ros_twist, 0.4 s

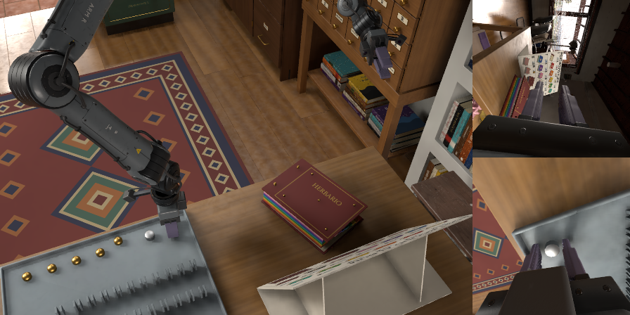R 198 -408 23, 0 0 -100, 77 -64 0, 38. L 430 260 225, 68 -73 -8, -2 -13 99, 29. Base. Camera 801 -876 1081, -43 53 -73, 79 62 -2

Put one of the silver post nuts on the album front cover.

right_twist: {linear: {x: 0.001, y: -0.001, z: -0.002}, angular: {x: 0.00, y: 0.00, z: 0.00}}
right_gripper: {position: 0.000}
left_twist: {linear: {x: 0.000, y: 0.000, z: 0.000}, angular: {x: 0.00, y: 0.00, z: 0.00}}
left_gripper: {position: 0.029}
cmd_vel: {linear: {x: 0.000, y: 0.000}, angular: {z: 0.000}}
